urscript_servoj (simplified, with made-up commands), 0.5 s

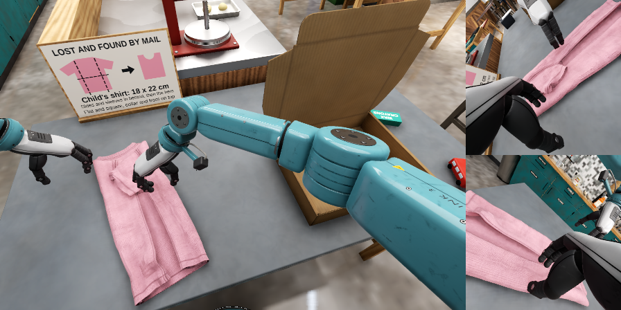R joints 73 -11 -83 52 92 -59 -50, 438 179 60, 0 -1 -100, -24 97 -1, 40, tips 15 19 124, 21 74 125, 4 74 125. L joints 53 72 -55 92 93 -63 -43, 455 410 82, -11 18 -98, -57 79 21, 70, tips 15 -5 124, 21 -89 125, 4 -89 125. Torso joints 308. Base. Head 0 52. Camera 143 0 557, 62 0 -79, 0 -100 0
right: servoj([1.2793, -0.1976, -1.4465, 0.9153, 1.5970, -1.0213, -0.8656])
right: rq_move(149)
right: set_thumb([0.015, 0.019, 0.124])
right: set_index([0.021, 0.074, 0.125])
right: set_middle([0.004, 0.074, 0.125])
left: servoj([0.9211, 1.2585, -0.9652, 1.6077, 1.6288, -1.0981, -0.7431])
left: rq_move(70)
left: set_thumb([0.015, -0.005, 0.124])
left: set_index([0.021, -0.089, 0.125])
left: set_middle([0.004, -0.089, 0.125])
set_torso([0.308])
set_base([0.000, 0.000, 0.0000])
set_head([0.0013, 0.9076])

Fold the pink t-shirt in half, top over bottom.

right: servoj([1.2975, -0.1442, -1.4478, 0.9913, 1.5555, -0.9865, -0.7297])
right: set_middle([0.004, 0.075, 0.126])
left: set_middle([0.004, -0.090, 0.125])
